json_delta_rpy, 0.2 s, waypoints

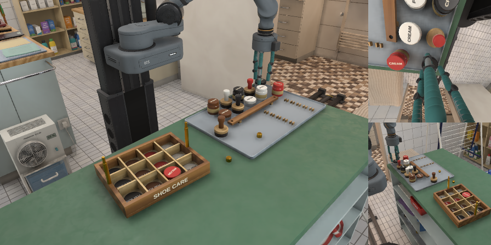R 381 424 59, 0 0 -100, -58 -81 0, 49. Base. Camera 1102 -609 602, -66 53 -53, 65 76 -5

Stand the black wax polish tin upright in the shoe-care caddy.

{"arm": {"position": {"x": 0.0, "y": -2.1, "z": 42.7}, "rotation": {"roll": 0.0, "pitch": -0.1, "yaw": 0.1}, "grip": 0.33}, "base": {"forward": 0.0, "left": 0.2, "turn_left": 0.0}}
